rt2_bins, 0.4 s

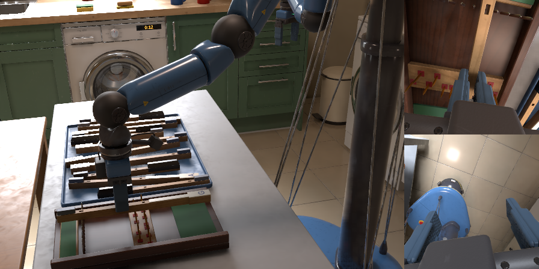R 221 -519 175, 0 0 -100, -48 -88 0, 94. L 417 623 77, 0 0 -100, 51 -86 0, 12. Base. Camera -27 1421 658, 28 -86 -42, -96 -29 -2

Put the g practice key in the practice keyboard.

0 128 128 128 128 128 128 0 128 128 114 128 128 128 255 128 128 128
